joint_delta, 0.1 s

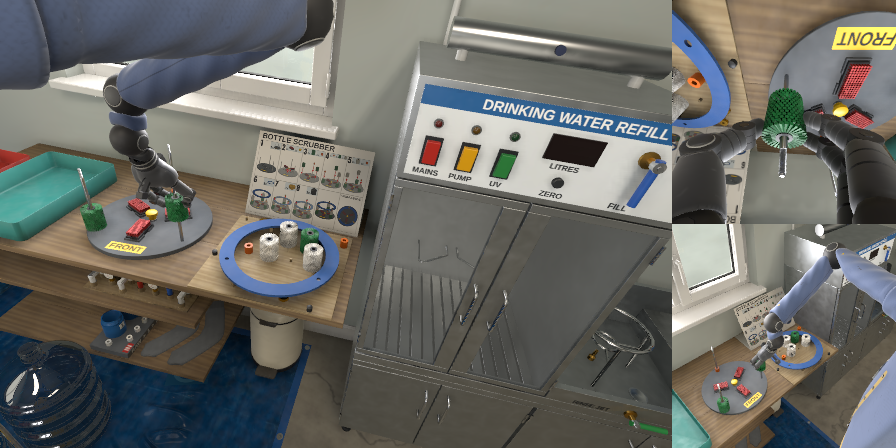R joints 92 37 -121 114 -59 -39 84, 748 -208 170, 46 -10 -88, 19 98 -1, 47, tips 0 -35 176, 15 33 178, -15 34 178. Torso joints 900. Base. Camera -155 -596 760, 82 -8 -57, -1 -99 11

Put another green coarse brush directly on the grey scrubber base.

R473496490478538481472485t500515496i500489498m500487497 T499 B500500500
